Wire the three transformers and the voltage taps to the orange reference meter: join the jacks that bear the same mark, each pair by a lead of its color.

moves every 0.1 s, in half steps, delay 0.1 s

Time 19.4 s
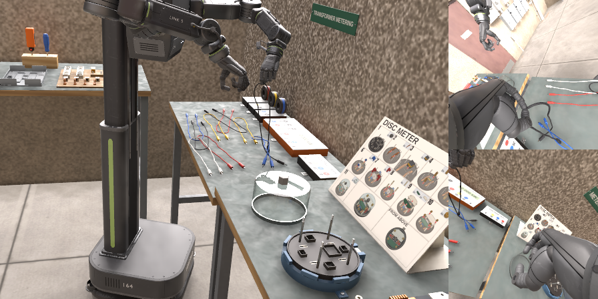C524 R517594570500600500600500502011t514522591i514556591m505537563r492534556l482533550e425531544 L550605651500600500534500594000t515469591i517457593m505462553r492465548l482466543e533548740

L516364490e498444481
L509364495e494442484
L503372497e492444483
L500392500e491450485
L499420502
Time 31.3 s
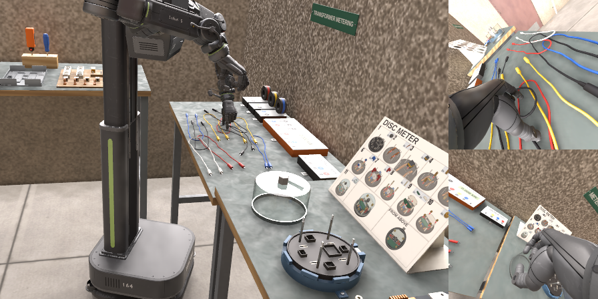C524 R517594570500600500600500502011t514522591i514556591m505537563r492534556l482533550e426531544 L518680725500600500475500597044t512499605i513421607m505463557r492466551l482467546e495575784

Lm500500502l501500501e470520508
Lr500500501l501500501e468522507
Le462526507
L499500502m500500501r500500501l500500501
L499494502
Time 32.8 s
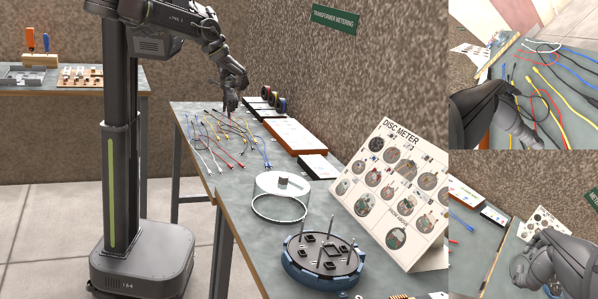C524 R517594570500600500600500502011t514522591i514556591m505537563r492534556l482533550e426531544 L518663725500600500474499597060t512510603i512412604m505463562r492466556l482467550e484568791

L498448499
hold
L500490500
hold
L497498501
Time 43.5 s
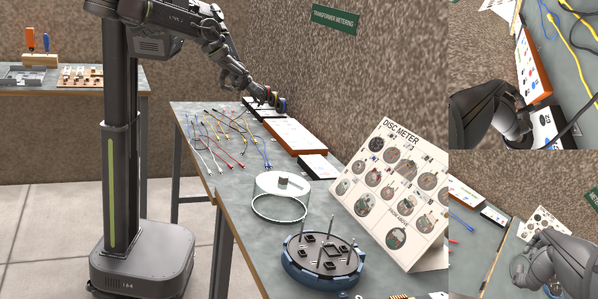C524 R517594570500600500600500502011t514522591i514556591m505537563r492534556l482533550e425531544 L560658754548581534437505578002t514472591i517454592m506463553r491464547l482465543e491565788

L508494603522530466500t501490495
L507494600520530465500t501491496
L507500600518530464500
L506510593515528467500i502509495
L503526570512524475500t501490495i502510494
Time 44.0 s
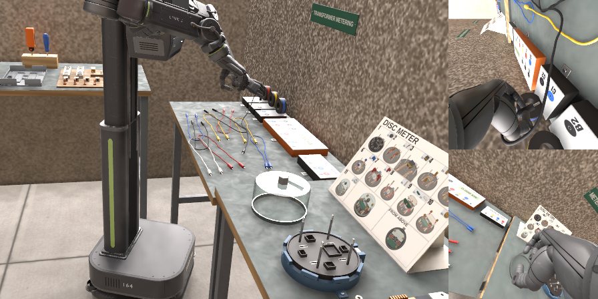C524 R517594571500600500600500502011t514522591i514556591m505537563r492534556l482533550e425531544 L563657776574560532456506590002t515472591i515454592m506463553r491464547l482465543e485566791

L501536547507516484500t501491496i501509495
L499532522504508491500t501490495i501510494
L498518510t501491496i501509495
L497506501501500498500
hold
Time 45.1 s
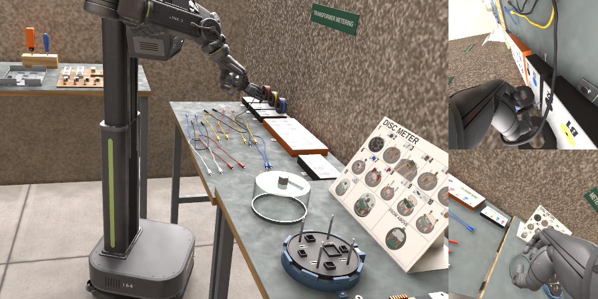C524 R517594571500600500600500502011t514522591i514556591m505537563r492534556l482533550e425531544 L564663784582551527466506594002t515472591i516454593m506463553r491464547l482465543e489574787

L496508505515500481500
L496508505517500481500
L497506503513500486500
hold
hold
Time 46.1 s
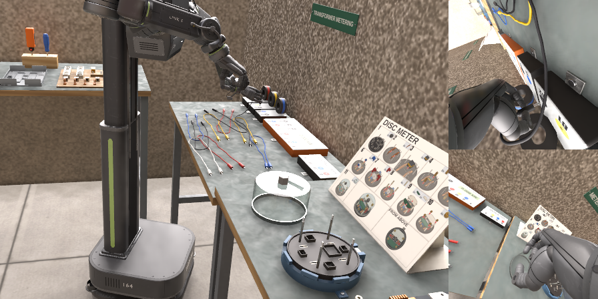C524 R517594571500600500600500502011t514522591i514556591m505537563r492534556l482533550e425531544 L564665786588537532466500594002t515472591i516454593m506463553r491464547l482465543e489579785

L498508499
L500508500
L500508500
L498506499e512506492
L498504499e509504495
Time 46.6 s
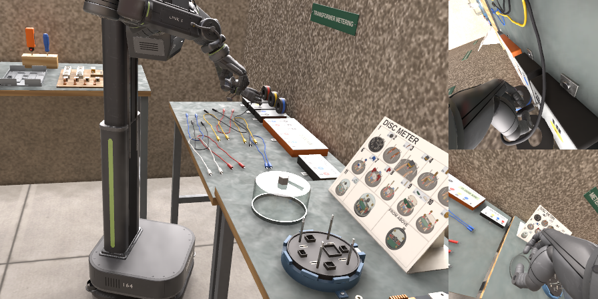C524 R517594570500600500600500502011t514522591i514556591m505537563r492534556l482533550e425531544 L564667786587537531466500594002t515472591i516453593m506463553r491464547l482465543e490581784

Lt502490495i502510494
Lt502488494i502511493
Lt502489495i502510494
Lt502488494i502511493
Lt503484492i503515490
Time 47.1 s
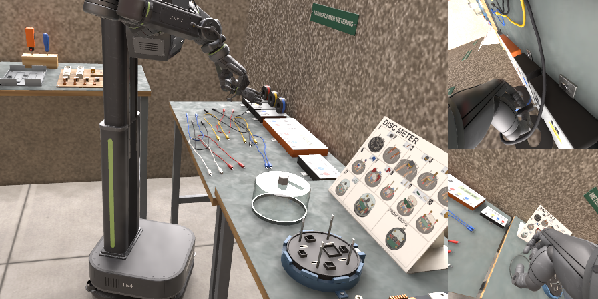C524 R517594570500600500600500502011t514522591i514556591m505537563r492534556l482533550e425531544 L564667785587537531466500594001t515472591i517453593m506463553r491464547l482465543e491581783

L497502503498500499500t503477485i503521482
L496502505495500498500t505472479i505526475
L496504505t505475482i505523479
L497508503494498499500t505477484i506522481
L497514501490498502500t505475481i506524478
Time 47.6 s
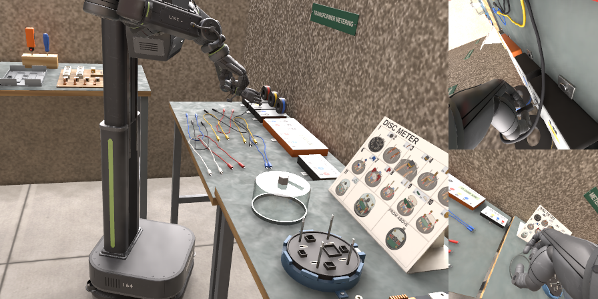C524 R517594570500600500600500502011t514522591i514556591m505537563r492534556l482533550e425531544 L564667786588537531466503594000t514471591i515453593m506463553r491464547l482465543e491582783

L497518501483500503500t505472478i507526475
L499520502478500505500t506471476i508527473
L497524503475500506500
L497524501480500504500
L498522499
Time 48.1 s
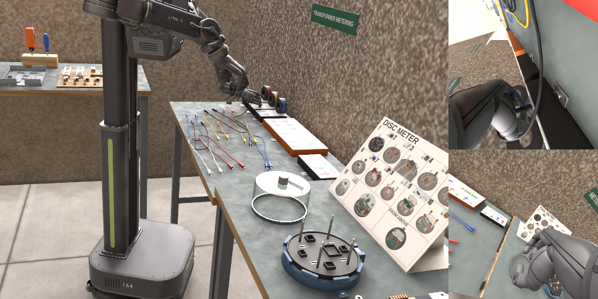C524 R517594570501600500600499502011t514522591i514556591m505537563r492534556l482533550e426531544 L564670786587543526465514593000t511469590i515451593m506463553r491464547l482465543e492586780

L498518499495500502500
L500516500499500502500
L501506498512500499500t510474478i508530472
L500498496524500496500
L500496496523500497500
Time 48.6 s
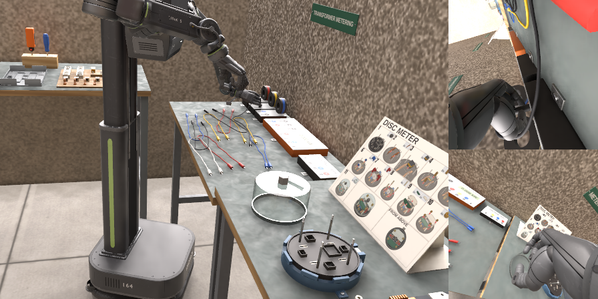C524 R517594570501600500600499502011t514522591i514556591m505537563r492534556l482533550e426531544 L564671786587542526465514593000t510468589i515450593m506463553r491464547l482465543e492588779

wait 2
L499498497
hold
Lt508475479i508529474
L499498497t506478484i506526480m500499499r500499499
L499496497t505482488i505523484l500499499
L499494497t505486492i504519489m500499498
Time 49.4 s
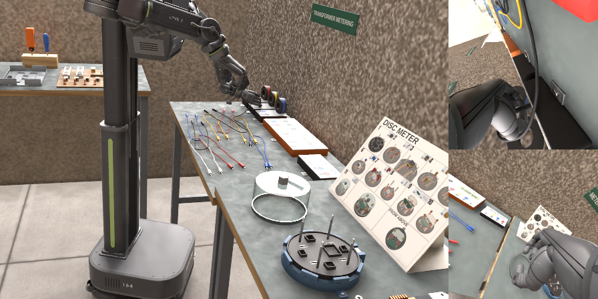C524 R517594571500600500600500502011t514522591i514556591m505537563r492534556l482533550e425531544 L564670786587539530465507594000t512468590i515451593m506462553r491464547l482465543e492585781

Lt504490495i503515492r500499499
L500492500t503495497i502509495
L499492502t502495497i501508496m500501501r500501500
Lm500501502r500501501l501501501
Lt501494498m500501503r500501502l501501502
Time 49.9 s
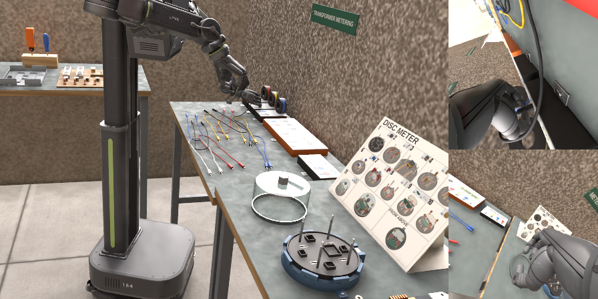C524 R517594570500600500600500502011t514522591i514556591m505537563r492534556l482533550e425531544 L564670786587539530465507594002t514471591i516453593m506462551r492463546l481464542e492584781

Lm500501503r500501502
Lt501495498i502507497r500501502l500501502
Li501506497m500500502
L497496501t500496499i501505498
L486492498t500499499i500502499m500500499
L475486493t500501500i500499500m500500499r500500499l500499499
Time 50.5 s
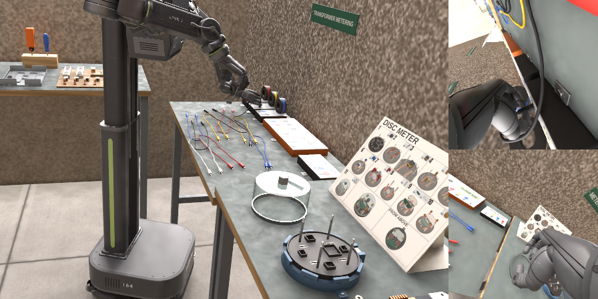C524 R517594570500600500600500502011t514522591i514556591m505537563r492534556l482533550e425531544 L564669786587539529465507594001t515472591i515453593m506463555r492465549l482466544e491584781

L459468488t500501500
L449448481t500503500i500498499
L450436464496494509500t500507500i499492499m500501503r500500502l501501502
L460436444492488518500i499491499m500500505r500500503l500501502
L474454427488482527500t500503499i499494499m500500505r500501503l501502503
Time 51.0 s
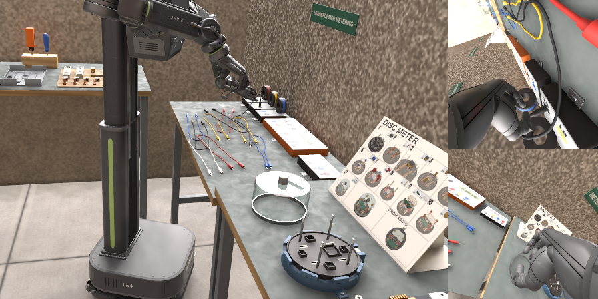C524 R517594571500600500600500502011t514522591i514556591m505537563r492534556l482533550e425531544 L556662783586540531464506593006t515475591i515450593m506463555r492465549l482465544e485574788

L486472419485478533500m500500505r500500502l501502503
L493490418482476534500r500500502
L495498419480476535500r500500502
L494502421481476533500l500500501
L494504421479476532500r500500502l500500501
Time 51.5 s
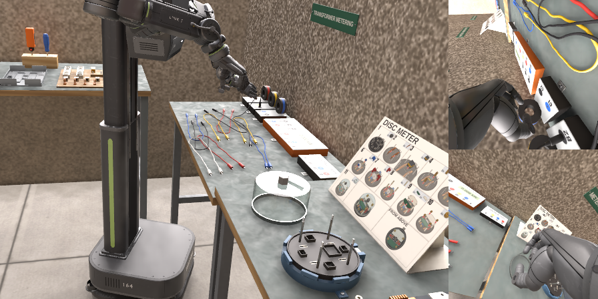C524 R517594570500600500600500502011t514522591i514556591m505537563r492534556l482533550e425531544 L552657767569562539447506585011t515478590i514444592m506464562r492465553l483468548e481565792

L494506422477476531500
L495506423475476530500l500500501e533508486
L495506423475474530500r500501501e538508484
L497506424473474530500l500499501
L496508426473474530500
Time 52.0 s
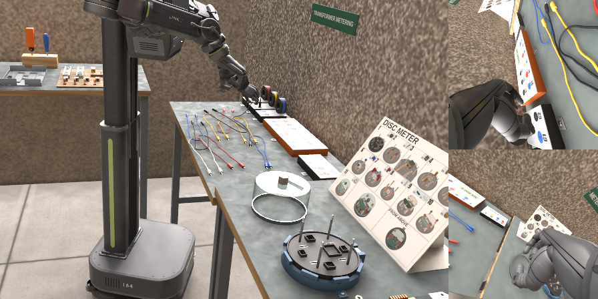C524 R517594570500600500600500502011t514522591i514556591m505537563r492534556l482533550e426531544 L551659750545581537431505573011t515478590i514444592m506464562r492466555l482468549e486567790

L496508428472474527500
L496508428471474524500
L496508428470474523500
L496508428468474523500
L495510429469474521500
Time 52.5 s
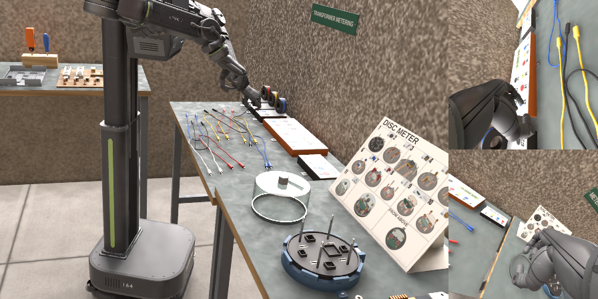C524 R517594570500600500600500502011t514522591i514556591m505537563r492534556l482533550e425531544 L550661734521595525418503557011t515478590i514444592m506464562r492466555l482467550e494570786

L497510430467474520500e531518475
L495510429466474517500e529520474
L495510429466474517500
L494510431465474515500
L494510431466474513500
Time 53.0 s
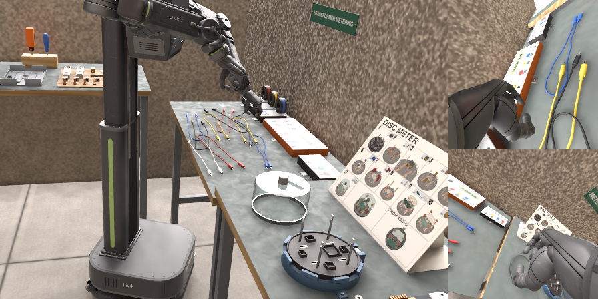C524 R517594570500600500600500502011t514522591i514556591m505537563r492534556l482533550e425531544 L548664718503600503408502539011t515478590i514444592m506464562r492466555l482467550e500575780

L494510431464472512500
L494510431465472510500
L494512431463472509500
L492512430462474507500
L492512430463474505500
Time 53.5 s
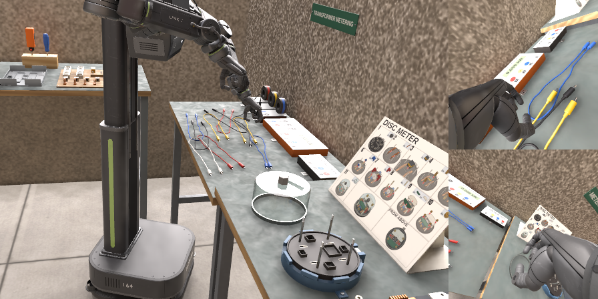C524 R517594570500600500600500502011t514522591i514556591m505537563r492534556l482533550e425531544 L547666702496597477402501519011t515478590i514444592m506464562r492466555l482467550e502583775

L491514432463474503500e489554471
L491520437463474503500e486556467
L493532448471480502500
L492540464480486500500
L494532480489492499500
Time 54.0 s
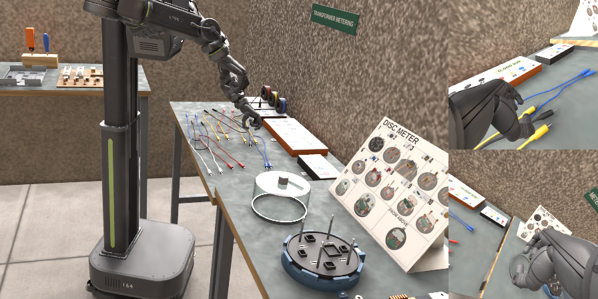C524 R517594570500600500600500502011t514522591i514556591m505537563r492534556l482533550e425531544 L546670686500587451400500500011t515478590i514444592m506464562r492466555l482467550e500594769

hold
hold
hold
hold
hold
L501504494509500500500
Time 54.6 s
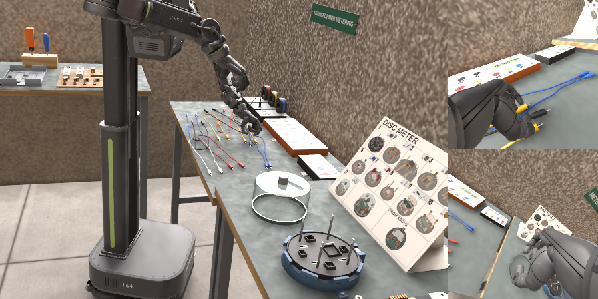C524 R517594570500600500600500502011t514522591i514556591m505537563r492534556l482533550e425531544 L545674684501585447400500497011t515478590i514444592m506464562r492466555l482467550e498599766

L500508485520502500500
L500514471533504500500
L500518462541504501500
L499522458546504501500e549514426
L499524460546504501500e545514420
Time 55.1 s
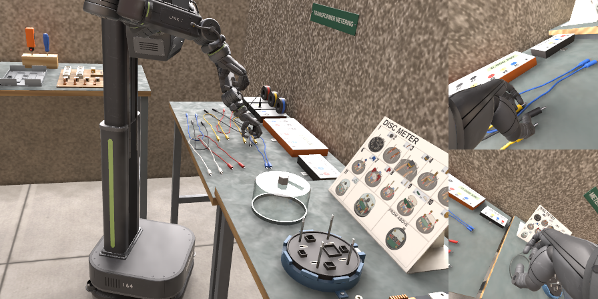C524 R517594570500600500600500502011t514522591i514556591m505537563r492534556l482533550e425531544 L546677679501593464400500498011t515478590i514444592m506464562r492466555l482467550e502600760

L499530469538504500500
L498534479526502501500
L498526490515502500500
L497514497
hold
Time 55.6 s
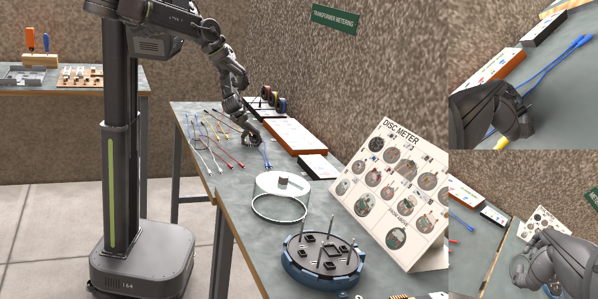C524 R517594570500600500600500502011t514522591i514556591m505537563r492534556l482533550e425531544 L546684674500599486400500500011t515477590i514444591m506464562r492466555l482467550e508604746

hold
hold
Lt500498500i500502500
Lt500495500i501504500
hold
Li501504501
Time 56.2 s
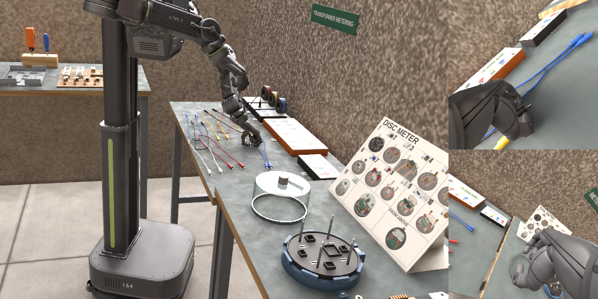C524 R517594570500600500600500502011t514522591i514556591m505537563r492534556l482533550e425531544 L546684674500599487400500500008t515475590i515445591m506464562r492466555l482467550e509604746

Li500504501
Li500504501
Lt500499500i500505500
Lt500498500i501505500
Lt500497500i501505500
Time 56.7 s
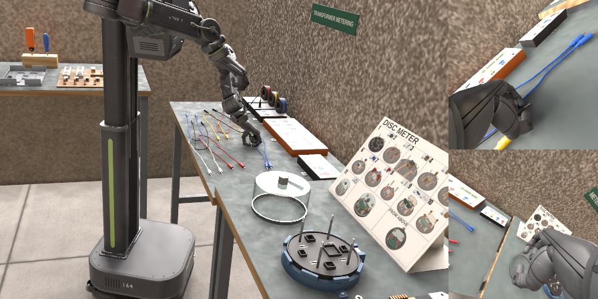C524 R517594570500600500600500502011t514522591i514556591m505537563r492534556l482533550e425531544 L546684674500599487400500500003t515472590i515449592m506464562r492466555l482467550e509604746

Lt500500499i500502500
Lt500497498i500505498m500500499r500500499l500500499
Lt501493497i501508496m500500497r500500497l500500498
L496502500l501500498
L497492488m500500497l501500498
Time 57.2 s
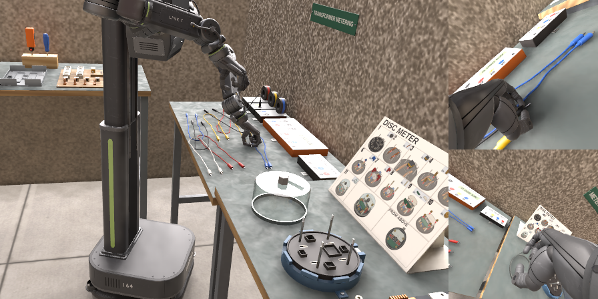C524 R517594570500600500600500502011t514522591i514556591m505537563r492534556l482533550e425531544 L546684674500599487400500500001t515471590i515451591m506464560r492466554l482467549e509604745

L496484470m500500497r500500498l501500498
L499482449r500500498
L500488438m500500497r500500498l500500498e514508449
L500502438
L497512448t500493497m500500497r500500498l500500498
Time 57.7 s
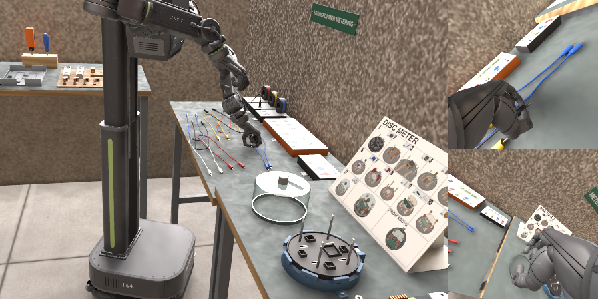C524 R517594570500600500600500502011t514522591i514556591m505537563r492534556l482533550e425531544 L546682665500599486400500501001t515471590i515451591m506464556r492467551l483467546e510605740

L497512468
L498506486
Lt501493497i501508496m500499499r500499499l500499499
hold
hold
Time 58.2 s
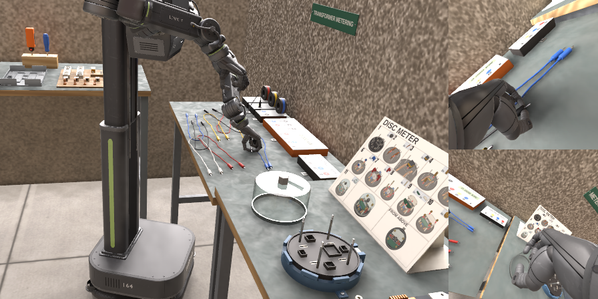C524 R517594570500600500600500502011t514522591i514556591m505537563r492534556l482533550e425531544 L546683660500599486400500500001t514471590i515451591m506463553r492466549l482466544e510607733

Lr499499499
Lt501496498i501504498m500500502r499500501l500500501
Lt500502500i500497500m500501506r500501503l500500503
Lt500506501i499493500m500501507r500501507l500501506
Lt500507501i499493500
Li499494500m500500504r500499503
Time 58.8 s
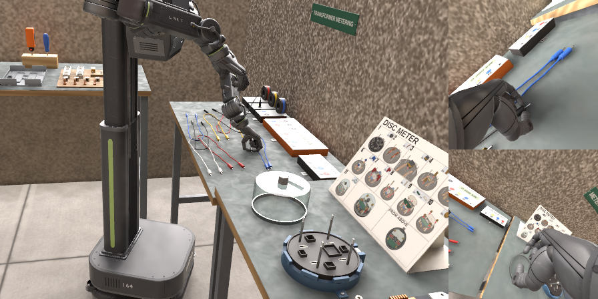C524 R517594570500600500600500502011t514522591i514556591m505537563r492534556l482533550e425531544 L546683660500599486400500501006t514474590i515447591m506464559r492467553l482467548e510607733

Lt500502500i500498500r500500501
Lt500501500r500500501
L499498502
L498486504498500499500
L499472506496500500500
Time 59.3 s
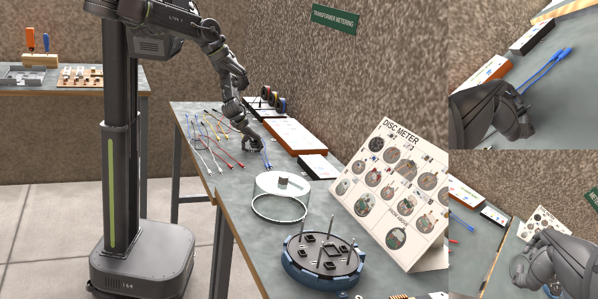C524 R517594570500600500600500502011t514522591i514556591m505537563r492534556l482533550e425531544 L546683660500599486400500501012t514478591i515443591m506464562r492466555l482467550e510607733

L499464513487500500500
L499466522476500500500
L500474529467498500500
L499482535461498500500e479488570
L499486535459500499500
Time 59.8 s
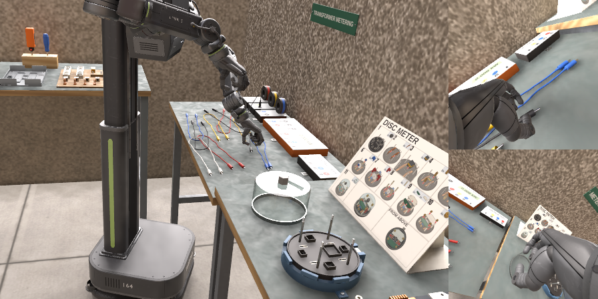C524 R517594570500600500600500502011t514522591i514556591m505537563r492534556l482533550e425531544 L546677663500596472400500500012t514478591i515443591m506464562r492466556l482467550e509605742

L499488535459500499500
L497490530465500499500
L498492523473500501500
L498496514
hold
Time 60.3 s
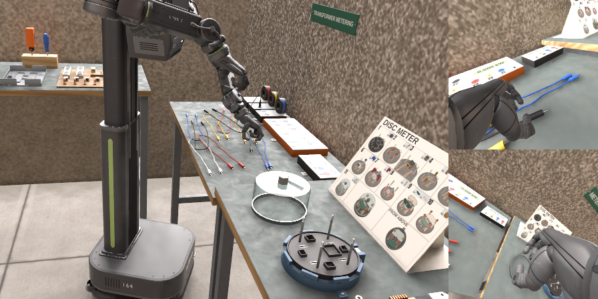C524 R517594570500600500600500502011t514522591i514556591m505537563r492534556l482533550e425531544 L546674668500586449400500500012t514478591i515443591m506464562r492466556l482467550e503604755

L498500504498500499500
hold
hold
L497518488
L496536474
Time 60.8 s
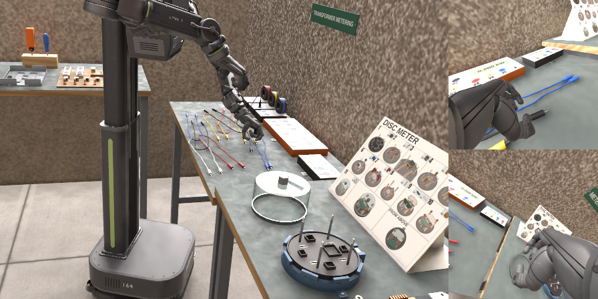C524 R517594570500600500600500502011t514522591i514556591m505537563r492534556l482533550e425531544 L546674668500585447400500500012t514478591i515443591m506464562r492466556l482467550e502604756

L494550469
L496550476500498500500
L497534488e495518473
Le500506487
L497504501
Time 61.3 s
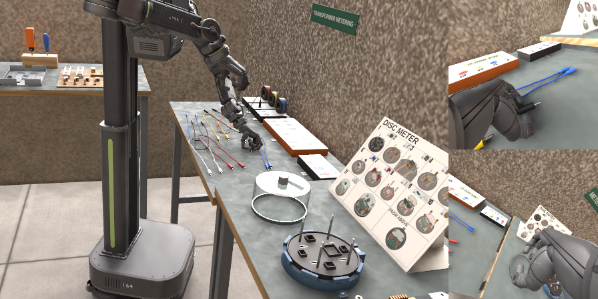C524 R517594570500600500600500502011t514522591i514556591m505537563r492534556l482533550e425531544 L546683663500585447400500499012t515478590i515444591m506464562r492466556l482467550e501609748

Lm499500501
Lt499500500
hold
Li499500501
Lt500497501i500502501
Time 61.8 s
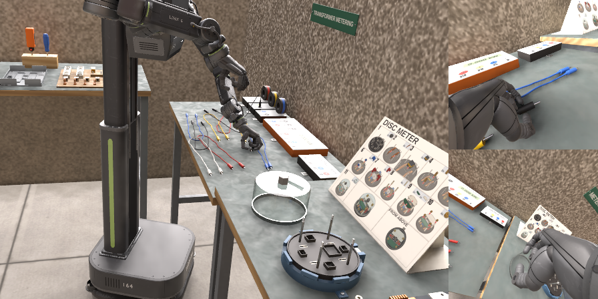C524 R517594570500600500600500502011t514522591i514556591m505537563r492534556l482533550e425531544 L546683663500585447400500499012t515478590i515444591m505464562r492466556l482467550e501609748

Lt500495500i500504500
hold
Li500505500
hold
Lt499500500i500505500
